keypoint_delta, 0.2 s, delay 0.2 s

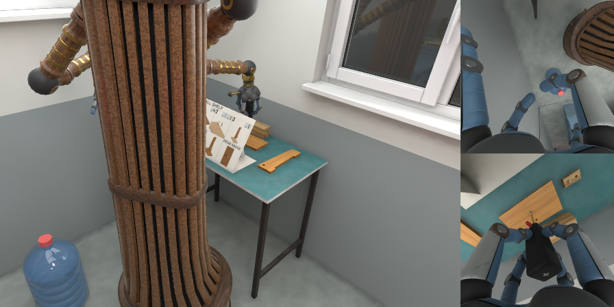R 147 764 1801, 9 98 20, 48 -22 85, 36, tips 0 -28 177, 30 -4 178, 7 27 176, -24 5 176. L -624 711 1685, 0 100 0, 97 0 -25, 20, tips 0 20 163, 143 0 160, 0 -20 163, -146 0 157. Base. Camera 964, 2 50 86, 100 -5 0

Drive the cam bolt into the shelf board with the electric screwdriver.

R501509499507497511493504486t500531480i452505465m493455467r541495470 L500500500505500499496500502t500500500i503500497m500500500r500500500 B500500500
